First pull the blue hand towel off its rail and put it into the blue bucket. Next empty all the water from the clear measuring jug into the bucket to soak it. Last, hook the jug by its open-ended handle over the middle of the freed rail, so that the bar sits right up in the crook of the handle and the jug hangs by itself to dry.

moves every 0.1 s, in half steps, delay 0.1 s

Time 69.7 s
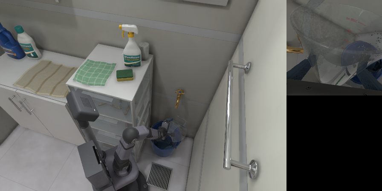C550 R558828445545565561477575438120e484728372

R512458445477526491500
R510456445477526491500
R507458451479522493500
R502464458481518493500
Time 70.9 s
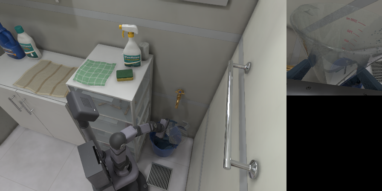C550 R560814428563571530466561428120e467725362

hold
R500498500500502500500
R500490500e500492500
R500482500e500482500
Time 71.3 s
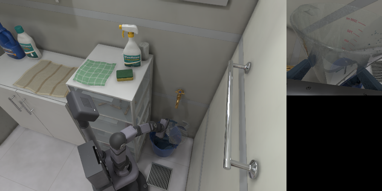C550 R560813428563571529465560428120e467724362

R500474500e500474500
R500470500e500468500
R500462500e500462500
R500454500e498458498
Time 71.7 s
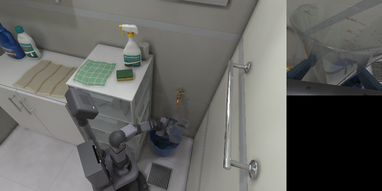C550 R560808428563571529465561429120e467720362

R500446500e495458495
R500448498e497458495
R500454498e498458498
R500458500e500458500
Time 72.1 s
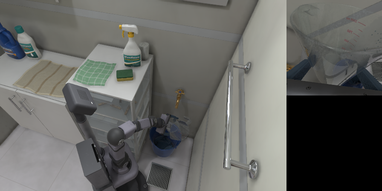C550 R560797428563571529465561429120e466711361

R500458500e500458500
R500458500e500458500
R500460500e500458500
R500458500e500458500
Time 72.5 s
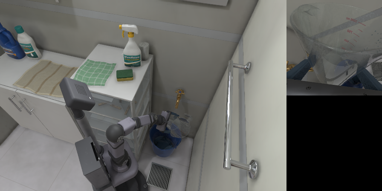C550 R560788428563571529465561429120e466702361

R500458500e500458500
R500458500e500458500
R500458500e500458500
R500460500e500458500
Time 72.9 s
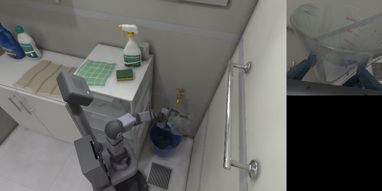C550 R560779428563571529465561429120e466692361

R500458500e500458500
R500458500e500458500
R500456500e498458498
R500458500e500458500
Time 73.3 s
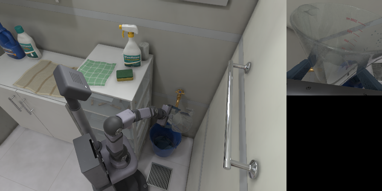C550 R560770428563571529465561429120e466683361

R500456500e500458500
R500458500e500458500
R500456500e498458500
R500460498e500458500
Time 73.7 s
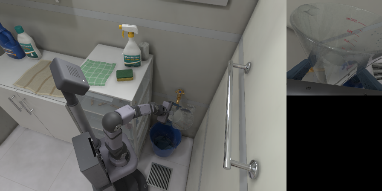C550 R560760428563571529465560429120e466672361

R500460498e500458500
R500460500e500458500
R500458500e500460500
R500458500e500460500
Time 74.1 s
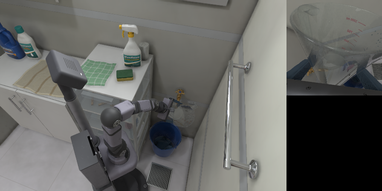C550 R560752428563571529465561429120e466665361

R500458500e500458500
R500458500e500458500
R500458500e500458500
R500458500e500458500
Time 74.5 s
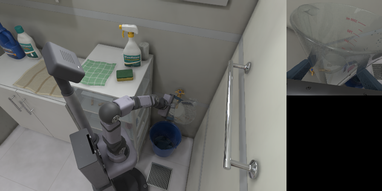C550 R560743428563571529465561428120e466656361

R500460500e502458500
R500466500e504458503
R500474500e503464505
R500482500e502476502
